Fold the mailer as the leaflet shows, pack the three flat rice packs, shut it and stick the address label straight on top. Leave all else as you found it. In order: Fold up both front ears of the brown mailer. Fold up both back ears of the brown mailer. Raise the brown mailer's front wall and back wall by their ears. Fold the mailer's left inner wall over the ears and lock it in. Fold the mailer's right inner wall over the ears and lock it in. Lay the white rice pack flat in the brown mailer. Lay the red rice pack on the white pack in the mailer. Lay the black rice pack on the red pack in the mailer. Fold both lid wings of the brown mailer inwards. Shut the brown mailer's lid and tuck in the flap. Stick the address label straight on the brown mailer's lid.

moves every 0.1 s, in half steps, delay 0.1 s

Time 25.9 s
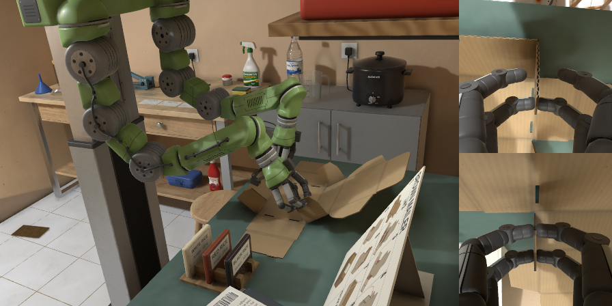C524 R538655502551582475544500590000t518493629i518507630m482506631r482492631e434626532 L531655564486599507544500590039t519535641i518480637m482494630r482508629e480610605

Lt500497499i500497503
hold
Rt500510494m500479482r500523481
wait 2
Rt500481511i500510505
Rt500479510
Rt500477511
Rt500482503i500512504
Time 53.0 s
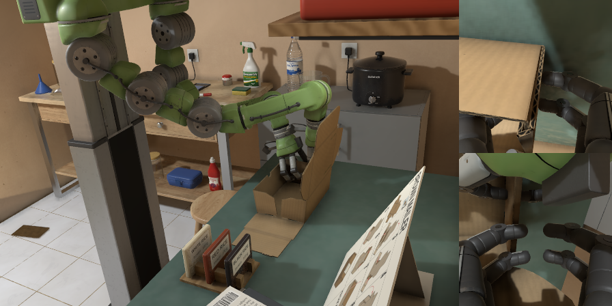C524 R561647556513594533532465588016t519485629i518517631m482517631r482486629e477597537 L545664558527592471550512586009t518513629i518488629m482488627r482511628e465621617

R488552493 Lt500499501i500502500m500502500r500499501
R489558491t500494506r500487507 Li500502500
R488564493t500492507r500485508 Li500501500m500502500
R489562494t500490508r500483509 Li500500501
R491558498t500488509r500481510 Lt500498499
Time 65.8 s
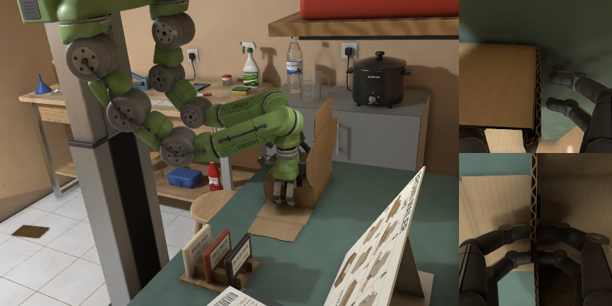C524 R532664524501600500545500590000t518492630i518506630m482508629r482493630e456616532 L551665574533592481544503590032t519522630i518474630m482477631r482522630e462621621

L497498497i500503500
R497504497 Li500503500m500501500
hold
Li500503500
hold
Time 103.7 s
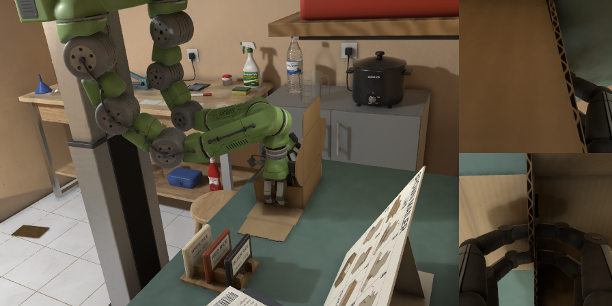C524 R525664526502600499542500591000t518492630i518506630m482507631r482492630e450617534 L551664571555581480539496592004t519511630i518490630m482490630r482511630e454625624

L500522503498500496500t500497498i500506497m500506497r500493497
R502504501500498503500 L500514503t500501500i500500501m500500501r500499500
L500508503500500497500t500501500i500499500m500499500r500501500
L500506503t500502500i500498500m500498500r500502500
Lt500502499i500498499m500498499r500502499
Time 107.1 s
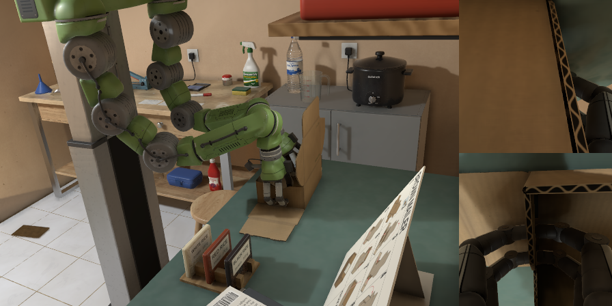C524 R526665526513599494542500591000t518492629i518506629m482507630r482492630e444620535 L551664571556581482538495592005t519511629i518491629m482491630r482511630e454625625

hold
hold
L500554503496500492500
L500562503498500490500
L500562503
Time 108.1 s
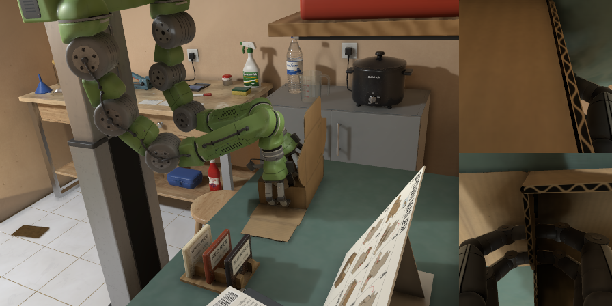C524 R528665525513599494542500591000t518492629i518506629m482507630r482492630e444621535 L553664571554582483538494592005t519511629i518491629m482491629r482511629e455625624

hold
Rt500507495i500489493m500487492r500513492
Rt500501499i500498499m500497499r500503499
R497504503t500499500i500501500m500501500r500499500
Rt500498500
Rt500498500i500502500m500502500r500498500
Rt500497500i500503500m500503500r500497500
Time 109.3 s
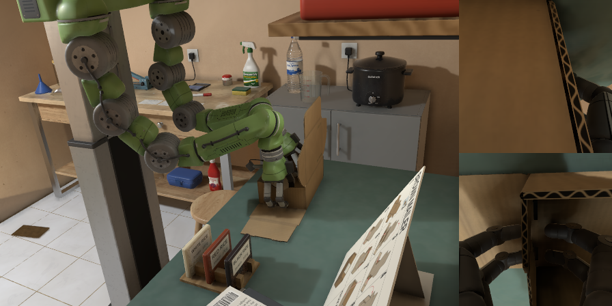C524 R527666525513599494542500591023t518480631i518519630m482519630r482480630e444621535 L553664571555582482538495592005t519511629i518491629m482491630r482511630e455625624

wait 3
R500498500
Lt500492496r500487494
R497486500
R497456500
R500430500
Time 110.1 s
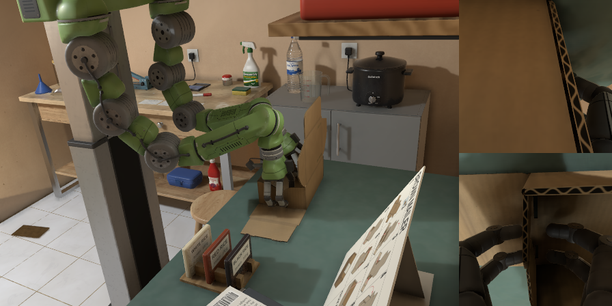C524 R527664525513599494542500591024t518480631i518520630m482521630r482479630e444620535 L553664571555582482538494592005t519511629i518491629m482490630r482511630e455625624

R500418500
R492426494502500501500 L497506503
R476440473509500502500 L499504504
R458464450514498501500 L499502507
R441492429519498502500 L499502507
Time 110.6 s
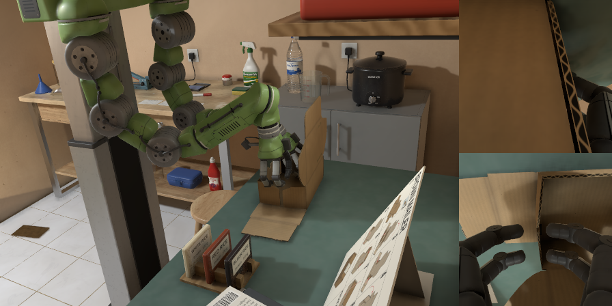C524 R524646522513599498542496591024t518480631i518520630m482521630r482479630e447615533 L553664571555582482538495592005t519511629i518490630m482490630r482511630e455625624

R433512420523498503500 L499500507
R430520418523498503500e458492463 L501500508i500513491m500513491r500487493e493504505
R430524421523498503500e474492481 L504502508e495500503
R435534427520500504500 L502504507
R451550443516500503500 L501506506
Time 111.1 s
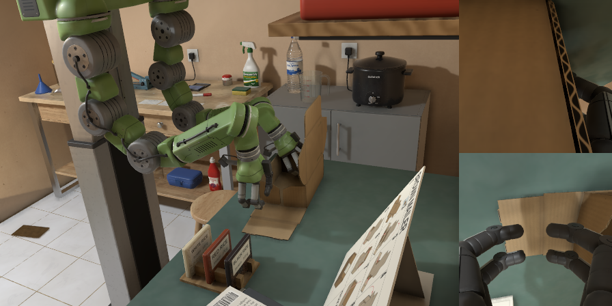C524 R509649504511598516540481590024t518480631i518520630m482521630r482479630e437615524 L553664572555582482538494592005t519511629i518490630m482490630r482511630e454625624

R474572469509500502500e481516492 L501510506e495504503
R490570490 L501512506
R497542503
R502512504
hold
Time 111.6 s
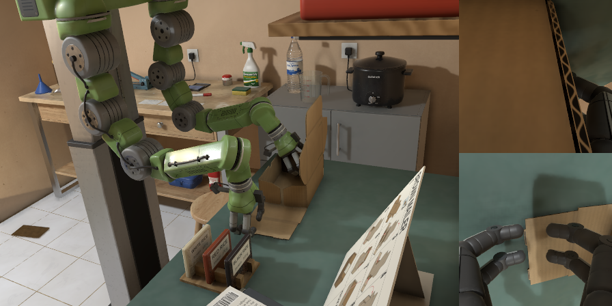C524 R502663496510597524541474588024t518480631i518520630m482521630r482479630e432618522 L553664573555582482538494592005t519511629i518490629m482490630r482511630e454625624

hold
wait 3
R502500504
hold
hold
hold
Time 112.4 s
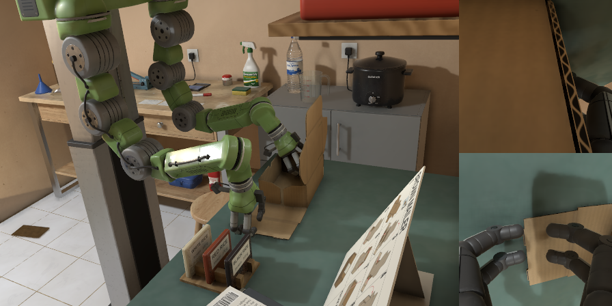C524 R502663497510597524541474588024t518480631i518520630m482521630r482479630e432619522 L553664573555582482538495592005t519511629i518490629m482490630r482511630e454625624

R504512495500498500500
R506524489
R505528491501498498500
R504522498
R503514505
R503506513
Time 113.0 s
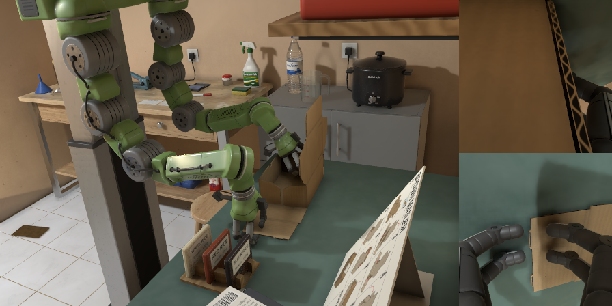C524 R503668495511596524539474588024t518480630i518520630m482521630r482479630e433619521 L553664573555582482538494592005t519511629i518490629m482490630r482511630e454625624

R505506517
R506506518
R505504517
R505502517t501500501r500500501
R504494514
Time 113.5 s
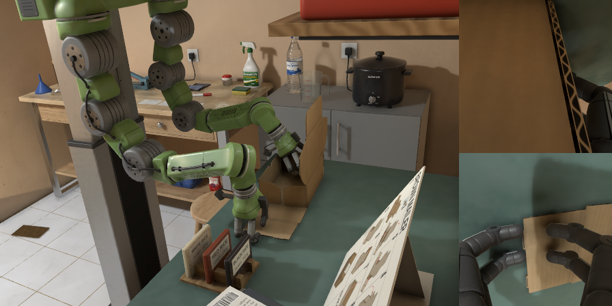C524 R504668497510597523539475588025t518479630i518520630m482521630r482479630e433619522 L553664573555582482538494592005t519511629i518490629m482490630r482511630e455625624

R503484513
R502476510t500503499
R502470510t500504499r500503499
R504462514t500505498
R506454521r500504498
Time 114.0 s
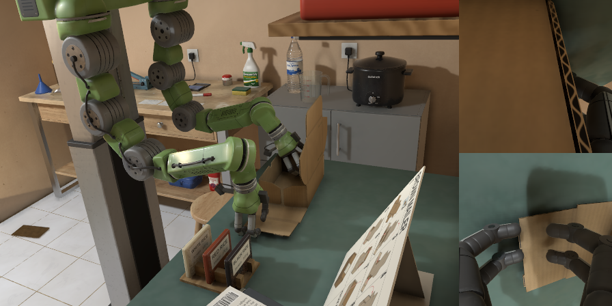C524 R505665498511597524539474588027t519477632i518520630m482521630r482477632e434619522 L554664573555582483538494592005t519511629i518490629m482490630r482511630e454625624

R511452527500500500500t500505498r500504498
R515456535499500502500t500506498r500504498
R517462542496498502500
R519468549495500503500r500503499
R523478552493500505500
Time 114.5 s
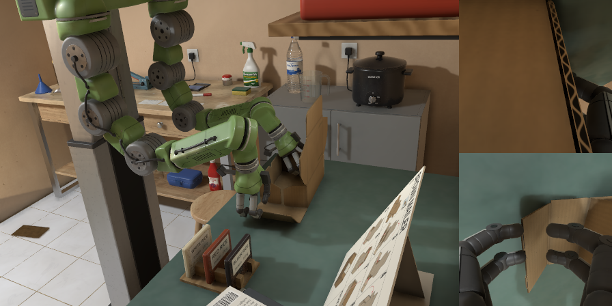C524 R508653504510597522539476589023t519480630i518520630m482521630r482480630e436615523 L554664573555582483538494592005t519511629i518490629m482490630r482511630e455625624

R521486553493500505500t499502500 Li500512492r500488494
R519502549493500502500r500500501
R518518545493500502500t499499501r500499501
R515532535493500502500t500499501
R511538527493500502500t500498501r500498500
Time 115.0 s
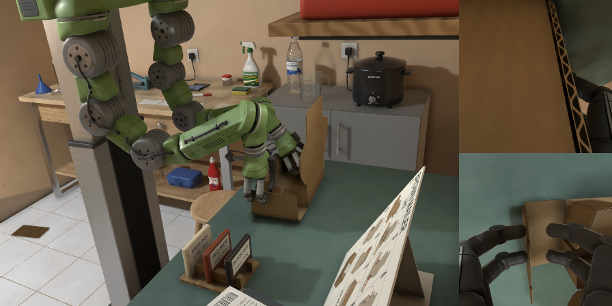C524 R512652515507599516540483590021t518482630i518520630m482521630r482481630e439615528 L554664573555582483538494592005t519511629i518490629m482490630r482511630e455625624

R506528515t500499501r500498500
Rt500499501
hold
hold
hold
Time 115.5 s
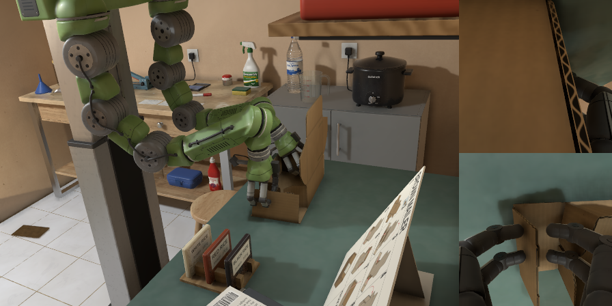C524 R514657518506599513540486591024t518480631i518520630m482521630r482479630e439617529 L554664573555582483538494592005t519511629i518490629m482490630r482511630e455625624

R495506493496500502500i500499500m500499500
R493514484491500505500i500495500m500495500r500504500
R489516478488500506500
R489516478488500506500i500495500m500495500r500499500
R489516478488500506500i500495500m500495500
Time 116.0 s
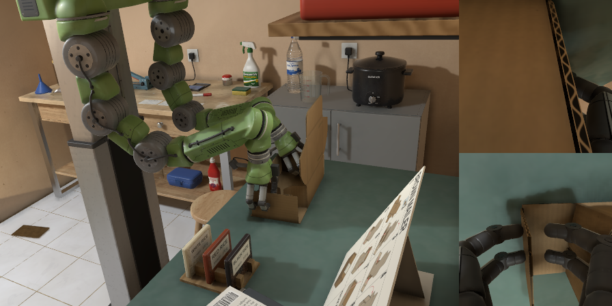C524 R513659515503600508540492591021t518480631i518517630m482517630r482481630e439617529 L554664573555582483538494592005t519511629i518490629m482490630r482511630e455625624

R491514480488500506500i500495500m500495500
R493508487i500495500m500495500
Ri500495500m500495500
Rt500500499i500495500m500495500
R500496503i500495500m500495500
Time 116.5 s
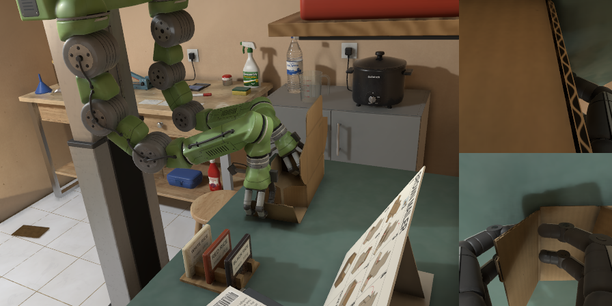C524 R511662511500600501540500592014t518480631i518510630m482511630r482479630e438617530 L554664573555582482538494592005t519511629i518490629m482490630r482511630e454625624

R502478504i500496500m500495500
R504460508t500505499i500497498m500497498r500504499
R506448515t500511495i500490492m500490492r500513494
R508448519t500516492i500484487m500484487r500520489
R511452524t500513492i500484487m500485488r500518489
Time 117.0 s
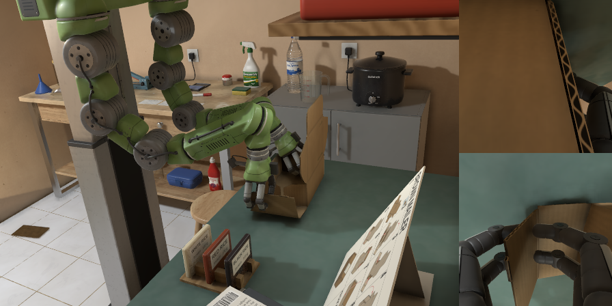C524 R511655512500600500540500591003t518484630i518503628m482503628r482482629e440615530 L554664573555582482538495592005t519511629i518490629m482491630r482512630e454625624

R513456528t500510494i500486489m500487491r500514492
R514460534r500513493
R517466539
R519474544500500500500
R521478548i500485489 L497510500
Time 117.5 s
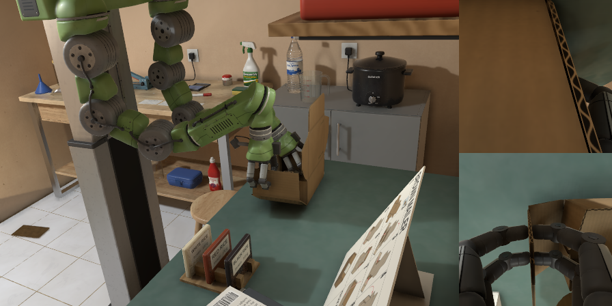C524 R514646519500600500541500591000t518487628i518502627m482502627r482486627e443609532 L554664573556581482538495592005t519511629i518490628m482491629r482512630e454625624

R521484550
R519492549
R514498534
hold
hold
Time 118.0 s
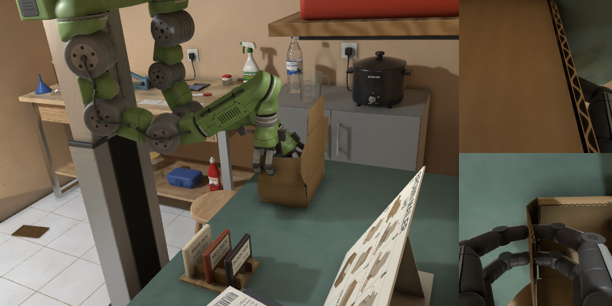C524 R519641530500600500541501591000t518487628i518502627m482501627r482486627e448606535 L554664573556581483537494593005t519511629i518491629m482491629r482512630e454625624

hold
hold
R496498492t500506497i500491494m500492495r500508497 Lt500492495i500511494
R491494480t500501500i500499500m500499500r500501500
R487486469509500495500t500499500i500501500m500501500r500499500
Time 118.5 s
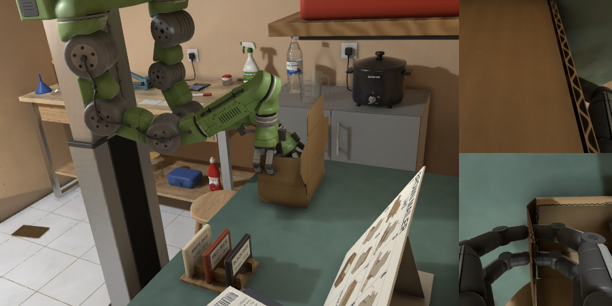C524 R519641531500600500541500591000t518487628i518502627m482501627r482486627e448606535 L554664573556581483537493593005t519511629i518491629m482491629r482512630e454625624

R483478461519500492500t500498500i500502500m500502500r500498500e475488474 Le495504503
R479470452527498489500t500498499i500502499m500502499e470480468 Le495506503
R476468447531498487500t500497500i500502500m500503500r500497500
R468478431531500487500t500492500i500512501m500513501r500491501
R461490415530500485500t500488502i500521502m500521503r500485503
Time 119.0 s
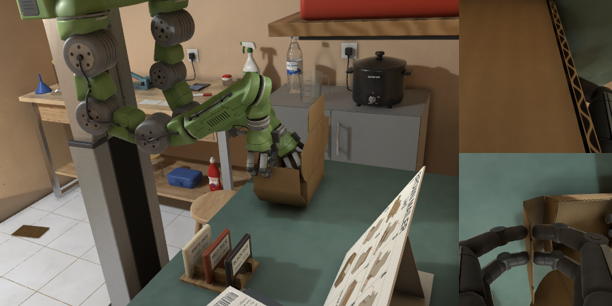C524 R515636520507598517539481590004t518484628i518504628m482504627r482484628e442603528 L554664573556581482538495592005t519511629i518490629m482491629r482512630e454626624

R456504405527500489500t501488502i500522502m500522503r500485505
R456518405524500489500t501494501r500491502
R463544416519500492500i500508501r500497500
R470568432515500494500r500501499
R483586463r500503499
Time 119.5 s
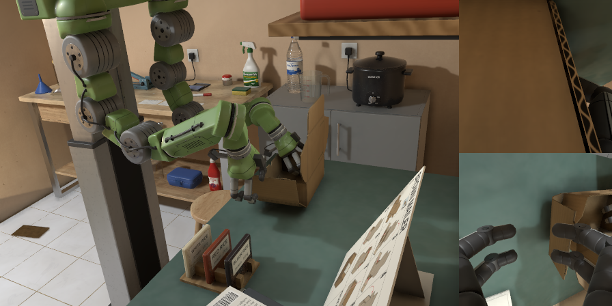C524 R505638498518590540536457583040t519471630i518527630m482527630r482468631e435605517 L554664573556581482538494592005t519511629i518490629m482491629r482512630e454626624

R497586495501502498500i500501500m500501500
R512552533t500500501
R525510561
R532480578
R534474582500500500500
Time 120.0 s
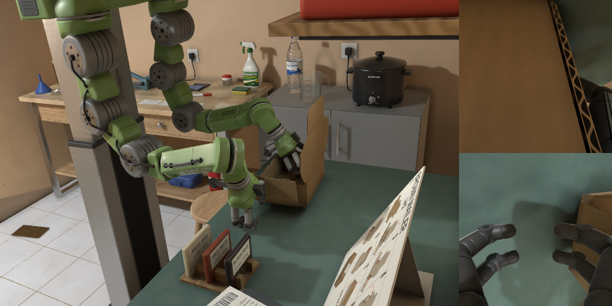C524 R505653497519588543536453581041t519471630i518528630m482529630r482471630e434614518 L554664573556581482538494592005t519512629i518491629m482491629r482512630e454626624

R536478580
R536488580
R534498579
R532504575500500500500
R531504574497500500500
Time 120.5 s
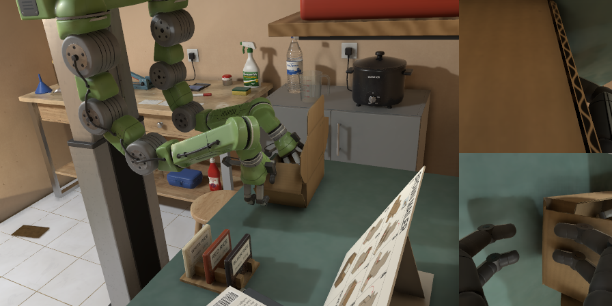C524 R513649517519588543536453581041t519471631i518529630m482529630r482471630e436616524 L554664573556581483538494592005t519512629i518491629m482491629r482512630e454626624

R529506569496500502500m500501501
R521522553492500504500
R514540534489500504500i500501501
R506556518488500506500
R502558510489500504500i500501501m500501501
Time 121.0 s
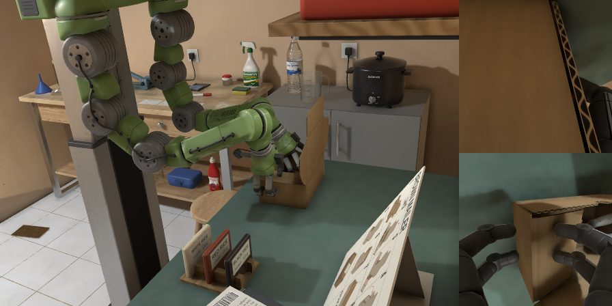C524 R521654533517591538537459583041t519471631i518529630m482529630r482471630e439617529 L554664573556581483538493592005t519512629i518491629m482491629r482512630e454626624

R500540503493500502500
hold
hold
hold
R503502505493502492500t500505499r500505500
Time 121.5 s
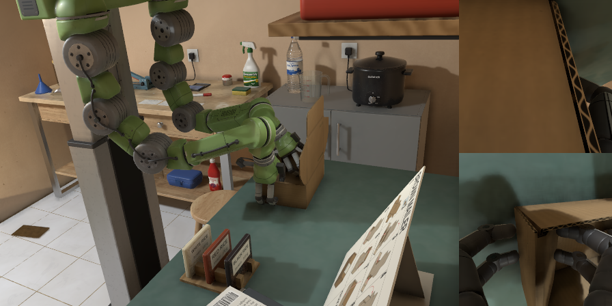C524 R521662534515593533538464585043t519471631i518530631m482530631r482471630e438619531 L554664573556581483538493592005t519512629i518491629m482491629r482512630e454626624

R509502508491504482500t500505500m500499500
R510502503488504477500
R513502497484502475500t500502499i500495499m500495498r500503499
R515502494482502475500t500507497i500486495m500487495r500511495 L496510502497502500500
R518502491479502475500t500512494i500478491m500480491r500518491
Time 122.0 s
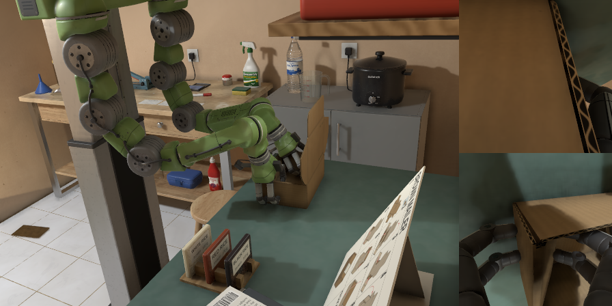C524 R523662534528593525535466587042t519473631i518531631m482529631r482474631e432621533 L554664573556581483537493593005t519512629i518491629m482491629r482512630e454626624

R519500489478502477500t500513495i500480491m500482492r500519491
R518498491475504477500t500512496i500485494m500487495r500518492
R519496489474506479500i500490497r500516493 L494510498t499491495i501510495r501485494
R520496488472508480500
R521496486471510482500i500489497m500489494r500513493 Lm501509493r501484492
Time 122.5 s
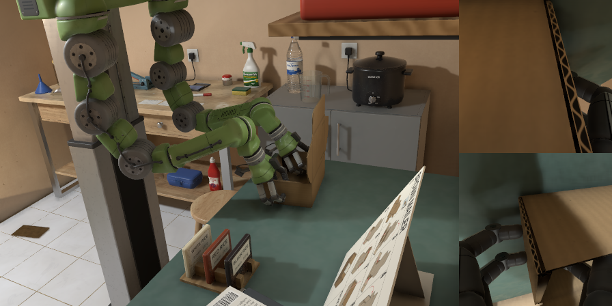C524 R527663531544590508532476592023t519480628i518519626m482517627r482482628e425624536 L554664574556581484536493593005t519512629i518491629m482493629r482514630e455626624

R520498485471512485500i500488495r500512494
R517498485472512487500
R514500486471514492500
R510502488476514498500i500490497m500489494r500509495
R506502489482512501500i500493499 Li501510493m501509495
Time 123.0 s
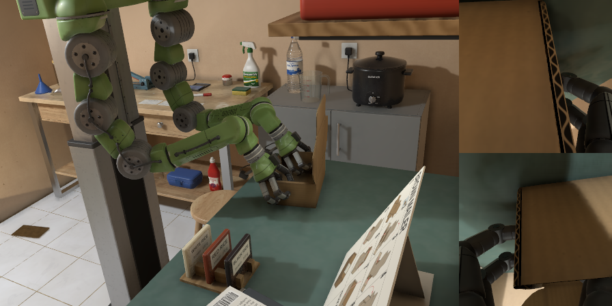C524 R531662528553583481540496592016t519483627i518516626m482515626r482487627e423625538 L554664574556582485535493593005t518512630i518491630m482493628r482515631e455625624

R503502493489508501500i500495500
R503502493493504499500m500491496
hold
hold
R494502498
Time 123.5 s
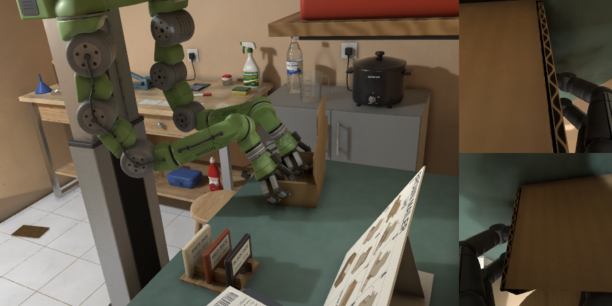C524 R531662527551581471545503589014t519484627i518514626m482515625r482488627e424625539 L554664574556582484536494593005t518512630i518491630m482493629r482515631e455625624

R487502503
R482502509
R482502513 Li500511492m500508495r500482490
R480500515
R481500518i500496499r500509495
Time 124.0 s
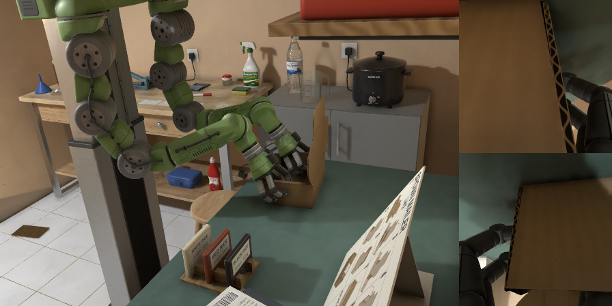C524 R529662528551581471545504589013t519484627i518514626m482513626r482486627e422625539 L554664573555582483537494593005t518512630i518491630m482492629r482513631e455626624

Lt501491494m500510495r500485492
Rm500494497r500511494
R498500509
hold
Rt500504499i500498499m500496498r500509496 Lt500490493i500514491m500513493r500483490
Rt500501499i500499500m500499499r500503499 L499516502t499487490i500518487m500517490r500480486
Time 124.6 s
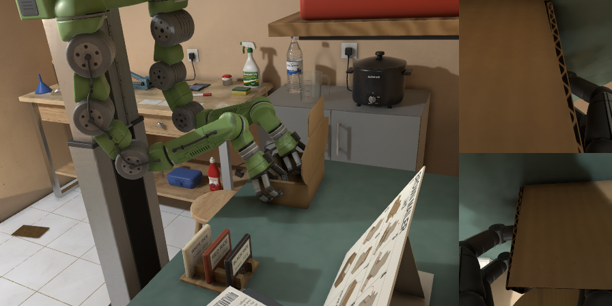C524 R526662529550582470547504588013t519484627i518513627m482512625r482485627e420625539 L554664573555582482539495592005t519511629i518491630m482491629r482512630e454626624

Rt500499500i500501500m500501500r500499500 L499522502m500518490r500479486
Rt500499500i500502500 L499528502
R501502506t500499500i500503500m500503501r500499500 L497532503t501487492m500519488
R508500496497494497500t500499499i500503500
R514498489m500502500r500500499
R521496484
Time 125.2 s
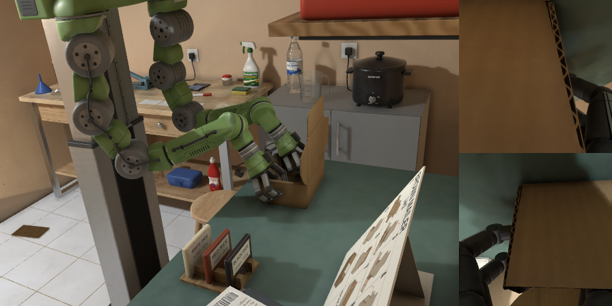C524 R526662530550582471546504589019t519481628i518515627m482513626r482482628e420625539 L554664573555582481539495592005t518511629i518491629m482491629r482512630e455626624

R524498483498496499500m500501500
R525500485
R524504486r500501500
R519510489
R509516495
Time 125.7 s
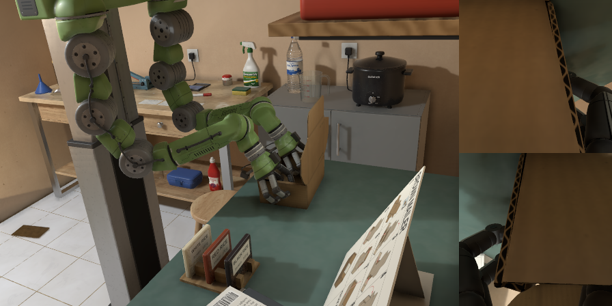C524 R532661526552581471543504590021t519480627i518518627m482515626r482482627e424625539 L554664573555582481539495592004t519511629i518491629m482491629r482512630e455626624

R504512498i500497499
hold
Ri500496499 L497532503
hold
Rt499502504i500502503m500503505r500499504
Rt499504504i500503503m500500505r500501504 L499528504
Ri500504503r500502503 L499524504499498494500
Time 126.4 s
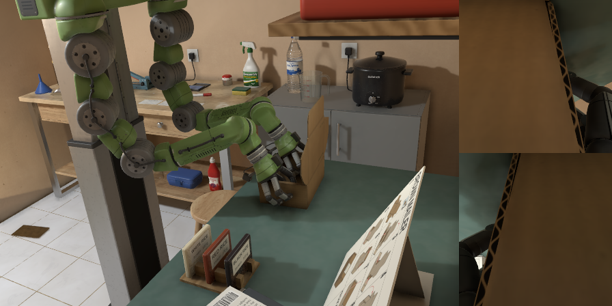C524 R533663526552581471543504590022t519480627i518518627m482515626r482483627e425625539 L554664573555582481539495592004t519511629i518491629m482491629r482512630e455626624

Rt500505500m500496501r500504500 L499520504
Rt500504500m500501500r500505500 L499516504
Rt500504500r500505500 L499512504498498493500
R501502498t500499500i500499500m500498500r500501500 L500510503
Rt500503497i500490496m500489495r500507495 L500508503500496490500
